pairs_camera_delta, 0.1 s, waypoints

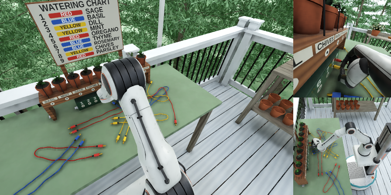R -146 -29 1034, -9 29 95, 82 -51 24, 0, tips 23 55 154, 27 76 157, 9 62 100, -14 58 88, -30 57 80. Base. Head -33 44. Camera 721, 0 -72 -69

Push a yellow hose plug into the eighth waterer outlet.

position x=-9 y=-9 z=+4 rotation rx=+0.1 ry=-0.2 rz=-0.1 thumb thumb_x=+2 thumb_y=+6 thumb_z=-2 index index_x=+1 index_y=-6 index_z=-3 middle middle_x=+0 middle_y=+1 middle_z=-4 ring ring_x=-1 ring_y=+1 ring_z=-3 little little_x=+0 little_y=+0 little_z=-2 | base forward=+0 left=+0 turn_left=+0.0 | head pan=+0.0 tilt=+0.5
